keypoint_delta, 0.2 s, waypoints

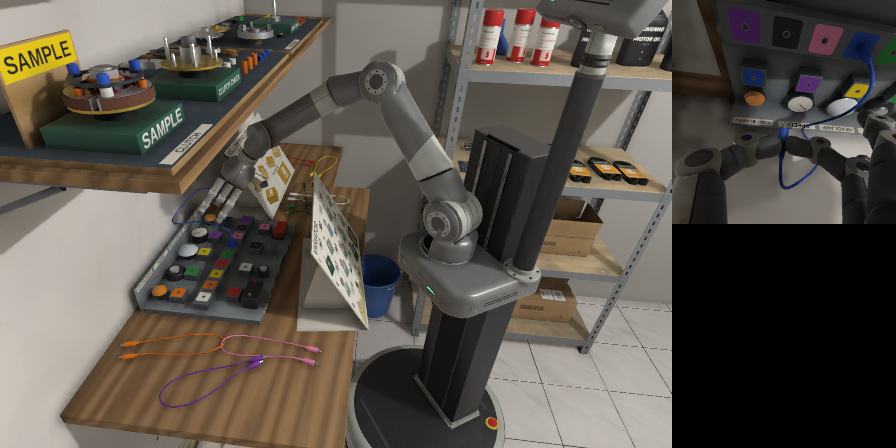R -373 700 1179, -59 81 -1, -1 -2 -100, 4, tips 0 -15 159, 30 94 176, 0 12 161, -30 104 173. Base. Camera 1714, 1 56 83, 100 -2 0

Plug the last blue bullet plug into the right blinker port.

R499545531499498499498499508t500520486i500501499m500470477r500504497 B500500500
